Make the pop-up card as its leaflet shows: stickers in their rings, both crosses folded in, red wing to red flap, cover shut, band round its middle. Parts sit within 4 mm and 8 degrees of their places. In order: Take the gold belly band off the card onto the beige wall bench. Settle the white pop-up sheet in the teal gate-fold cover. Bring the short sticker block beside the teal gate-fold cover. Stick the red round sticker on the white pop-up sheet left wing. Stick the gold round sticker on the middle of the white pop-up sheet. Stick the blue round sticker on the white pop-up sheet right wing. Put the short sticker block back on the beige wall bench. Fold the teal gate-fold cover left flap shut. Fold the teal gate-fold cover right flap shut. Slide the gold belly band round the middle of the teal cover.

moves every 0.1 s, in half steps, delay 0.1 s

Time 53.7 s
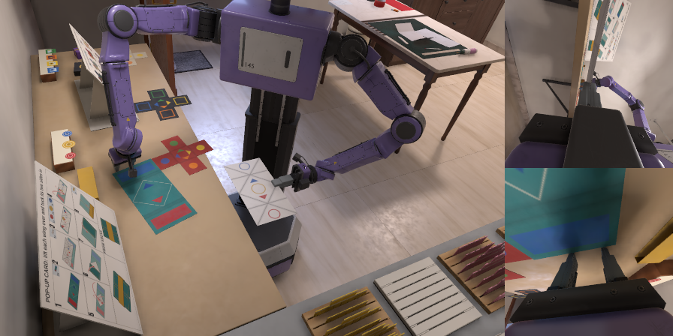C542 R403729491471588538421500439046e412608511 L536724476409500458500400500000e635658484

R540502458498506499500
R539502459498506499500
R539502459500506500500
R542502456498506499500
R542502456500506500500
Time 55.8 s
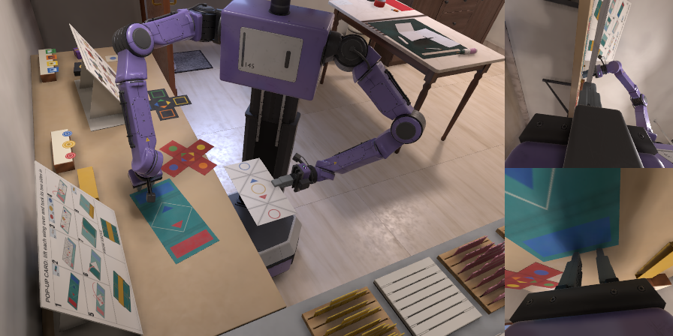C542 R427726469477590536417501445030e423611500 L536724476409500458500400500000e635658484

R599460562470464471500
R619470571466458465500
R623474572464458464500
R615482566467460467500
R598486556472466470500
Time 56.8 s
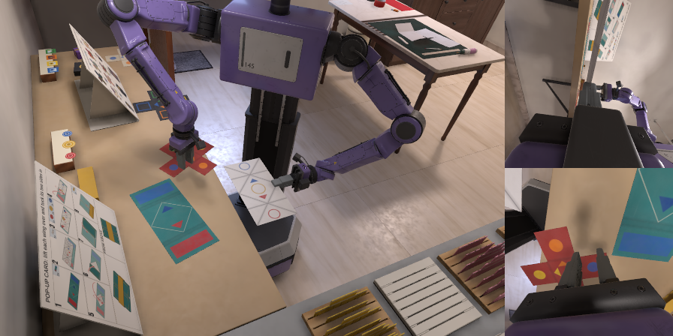C542 R458718488500600500444500417030e412599515 L536724476409500458500400500000e635658484

hold
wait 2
R500526500
R497550500
R499562502
R497556500
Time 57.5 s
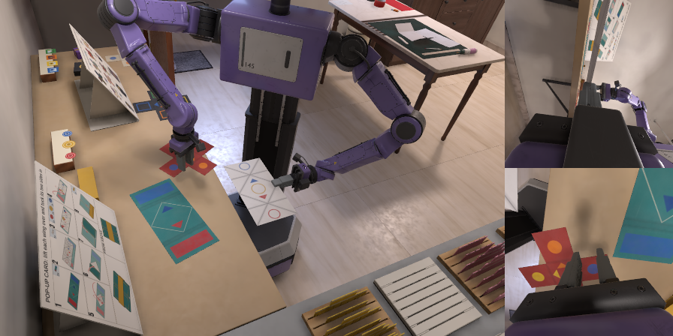C542 R458725488500600500444500417030e412604512 L536724476409500458500400500000e635658484

R498540499
R499526502
R500512500
hold
hold
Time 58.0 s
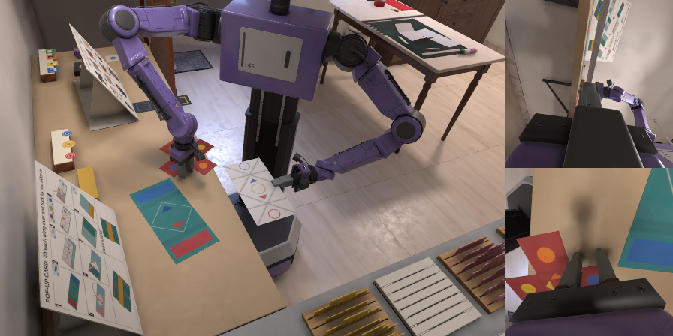C542 R458730488500600500444500417030e413608510 L536724476409500458500400500000e635658484

hold
R500502500
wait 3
R493502503500502500500
R483502507500506500500
R471502513500512500500
R465502514500518500500
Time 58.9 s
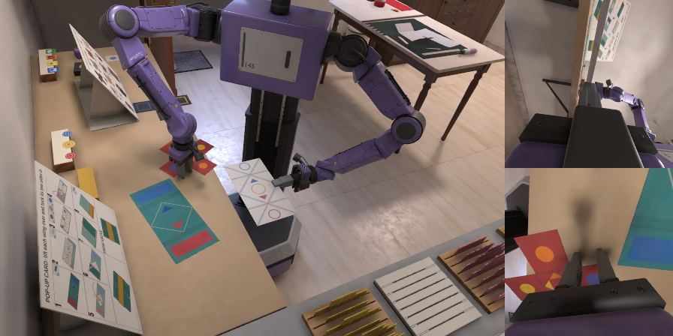C542 R456730489500600500442500419030e411608512 L536724476409500458500400500000e635658484

R462502515500522500500
R461502513500526500500
R463502513500526500500
R463500513502526501500
R463502517502526501500
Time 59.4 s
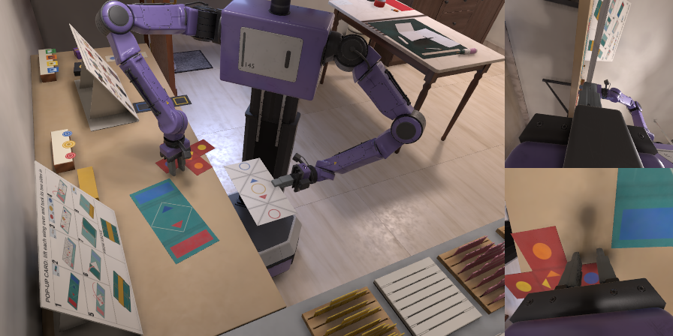C542 R448730492500600500428500430030e406608519 L536724476409500458500400500000e635658484

R463502517500526500500
R466502520500526500500
R466502523500526500500
R468502521500526500500
R468502524500524500500
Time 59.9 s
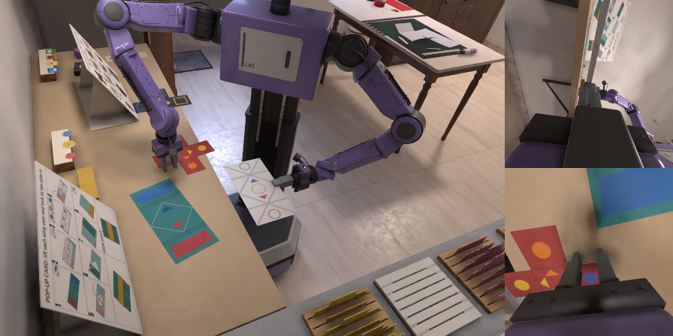C542 R441730496500600500416500446030e402608528 L536724476409500458500400500000e635658484

R468504524500524500500
R470504525500526500500
R475502521500522500500
hold
hold
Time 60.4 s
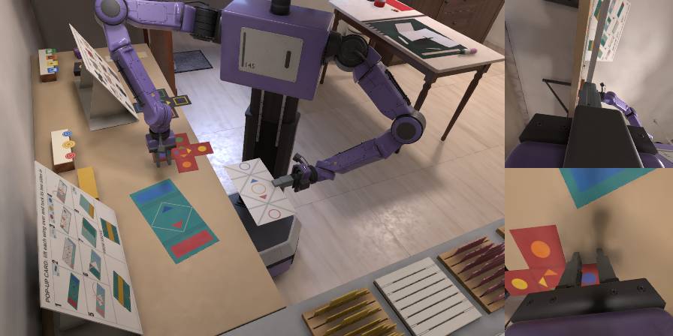C542 R435730500500600500408500460030e398609536 L536724476409500458500400500000e635658484

hold
hold
hold
hold
hold
R504484478500478500540
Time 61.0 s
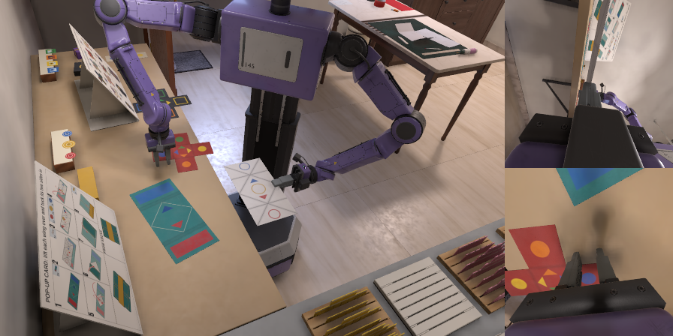C542 R435730501500600500408500460029e398609536 L536724476409500458500400500000e635658484

R508466451500454500540
R515452415500426500529
R520454391500410500500
R523458373500408500500
R525460367500412500500
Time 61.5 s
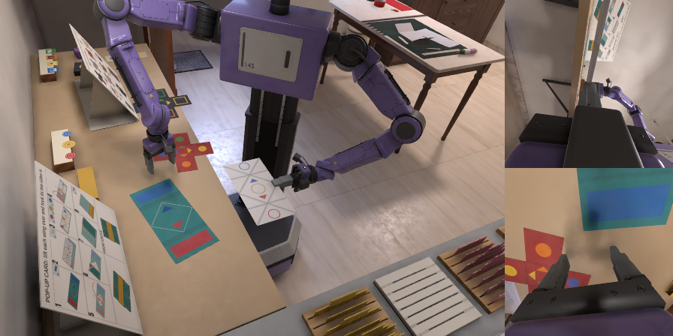C542 R438722481500600500444500417076e406601523 L536724476409500458500400500000e635658484

R525462367500418500500
R525462370500416500500
R523464373498408499500
R523464373498398499500
R523466373498392499500
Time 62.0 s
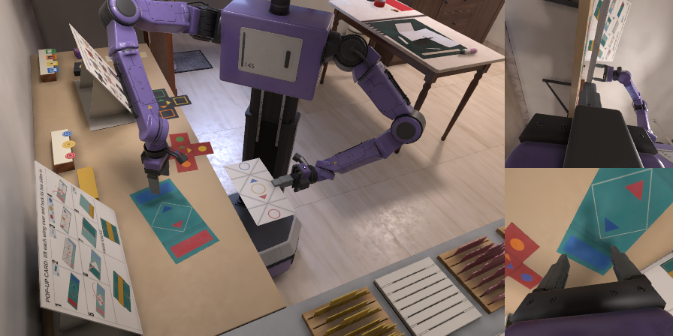C542 R443715455500600500500500400076e415601509 L536724476409500458500400500000e635658484

R523466373500392500500
R519470388500406500500
R517474411498426499500
R509484447498456499500
R503492475
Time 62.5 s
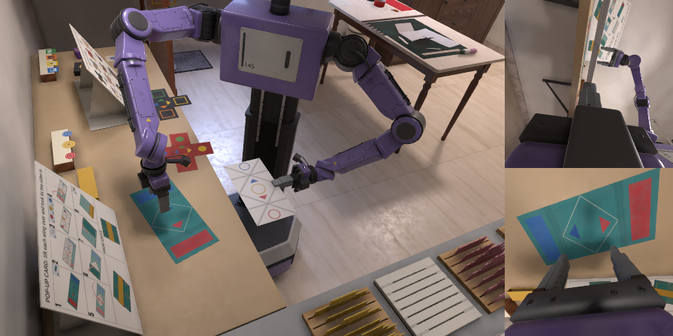C542 R447708433500600501559500419076e425607499 L536724476409500458500400500000e635658484

hold
R498500499497498500500
R500500500
hold
hold
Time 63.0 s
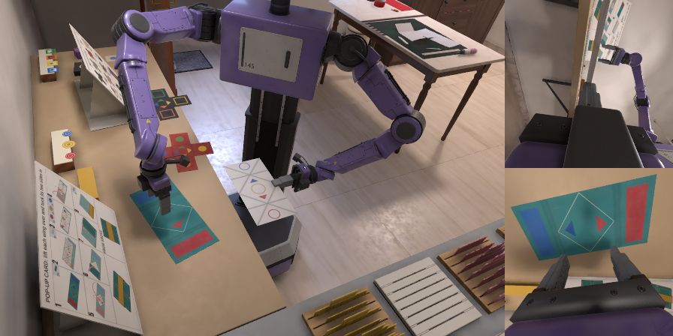C542 R447708432500600500562500421076e425607499 L536724476409500458500400500000e635658484

hold
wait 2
R481522486
R461548472
R443574459
R438586455
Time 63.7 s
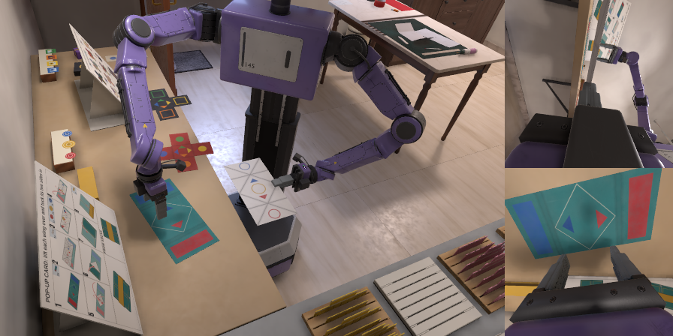C542 R441716428500600500562500421076e426613497 L536724476409500458500400500000e635658484

R451586465
R469578478
R487556491
R495538496
hold
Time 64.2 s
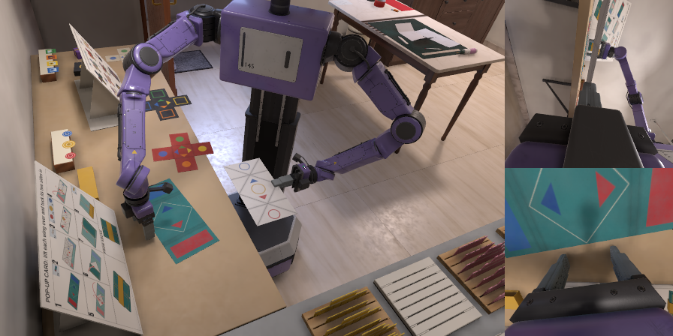C542 R435730424500600500562500421076e431628494 L536724476409500458500400500000e635658484

hold
hold
R502502501
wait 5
R500502500
hold
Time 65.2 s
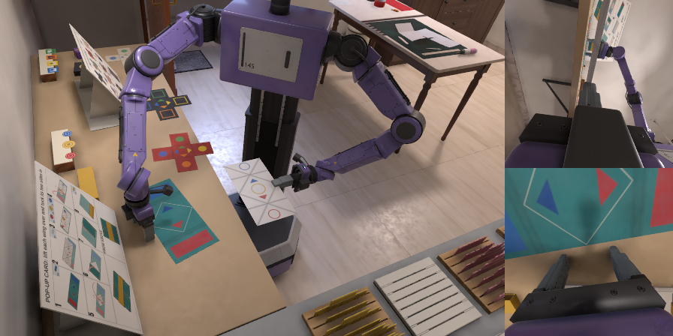C542 R435730424500600500562500421076e431629494 L536724476409500458500400500000e635658484

R505502506500502500500
R517502517500506500500
R527502527500510500500
R531502535500514500500
R530502537500516500500
R529502536498516499500
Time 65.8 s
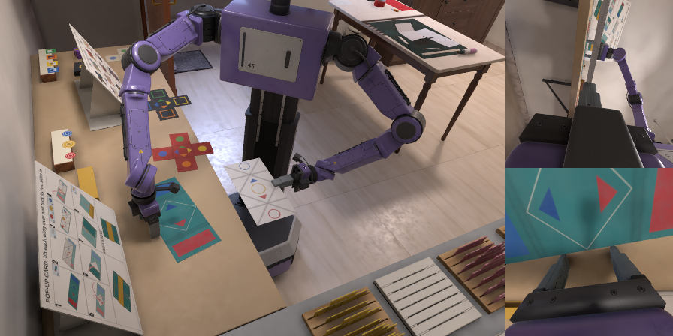C542 R440730429500600500556500417076e429625495 L536724476409500458500400500000e635658484

R530502534500518497500
R530502534500518500500
R533502533500518500500
R534502532500518500500
R535502530500516500500
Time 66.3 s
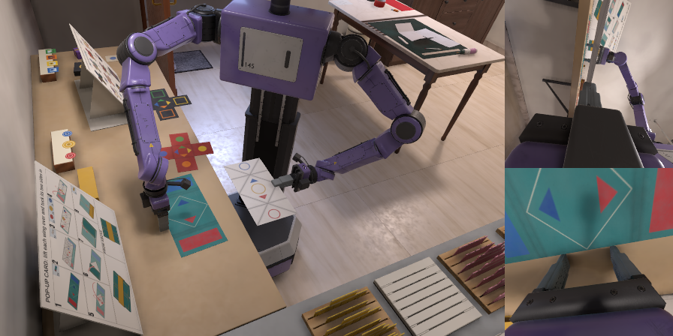C542 R447730437500600500544500410076e427620496 L536724476409500458500400500000e635658484

R534502527500516500500
R538502525500512497500
R540502519
R544502517498500499500
R544502514500496500500
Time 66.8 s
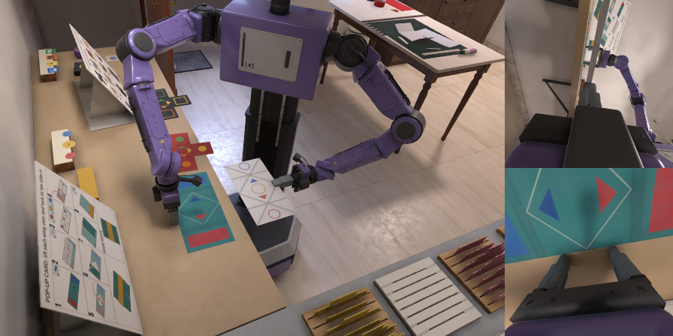C542 R455730442500600500538500407076e427618496 L536724476409500458500400500000e635658484

R545502516
R544502514500496500500
R545500516498496499500
R544502514498496499500
R544502514501496498500
